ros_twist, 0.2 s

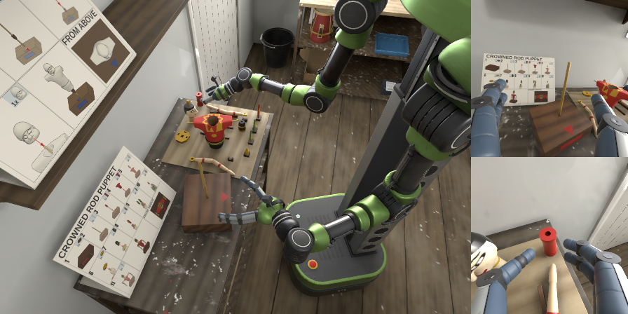R 557 -556 832, 63 -53 -57, -64 -77 0, 43, tips 0 -31 145, 12 29 147, -12 30 146. L 518 129 1026, 82 -57 -9, -57 -82 0, 126, tips 0 75 145, 12 -74 147, -12 -74 147. Base. Camera 560 616 1877, -7 -60 -80, -99 15 -4

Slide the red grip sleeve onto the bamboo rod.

right_twist: {linear: {x: -0.001, y: 0.000, z: -0.019}, angular: {x: 0.00, y: 0.00, z: 0.00}}
right_gripper: {position: 0.043}
right_thumb: {thumb_x: 0.000, thumb_y: 0.000, thumb_z: 0.000}
right_index: {index_x: 0.000, index_y: 0.000, index_z: 0.000}
right_middle: {middle_x: 0.000, middle_y: 0.000, middle_z: 0.000}
left_twist: {linear: {x: 0.002, y: 0.001, z: -0.015}, angular: {x: 0.00, y: 0.00, z: 0.00}}
left_gripper: {position: 0.126}
left_thumb: {thumb_x: 0.000, thumb_y: 0.000, thumb_z: 0.000}
left_index: {index_x: 0.000, index_y: 0.000, index_z: 0.000}
left_middle: {middle_x: 0.000, middle_y: 0.000, middle_z: 0.000}
cmd_vel: {linear: {x: 0.000, y: 0.000}, angular: {z: 0.00}}
